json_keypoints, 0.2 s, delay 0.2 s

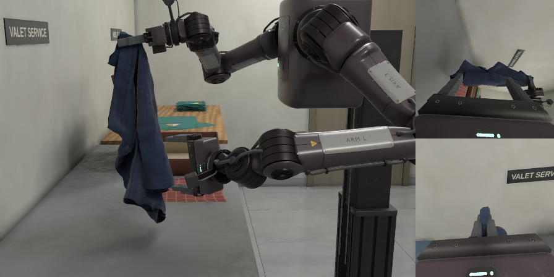R 563 -52 558, 98 2 -17, 2 -100 1, 8. L 408 243 297, 70 -70 -14, 12 -9 99, 99. Base. Camera 346 1251 571, -1 -98 -21, -100 1 0
{"right": {"points": [444.9, -54.5, 578.6, 562.8, -38.5, 557.7, 563.3, -66.2, 557.9]}, "left": {"points": [324.8, 327.2, 314.0, 415.5, 237.9, 355.7, 401.4, 248.1, 237.7]}, "base": [0.0, 0.0, 0.000]}

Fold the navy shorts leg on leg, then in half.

{"right": {"points": [445.2, -66.5, 578.2, 560.5, -37.7, 557.1, 564.0, -63.8, 557.3]}, "left": {"points": [324.7, 322.3, 317.5, 416.3, 235.1, 348.0, 396.1, 237.1, 250.0]}, "base": [0.1, 0.0, 0.000]}
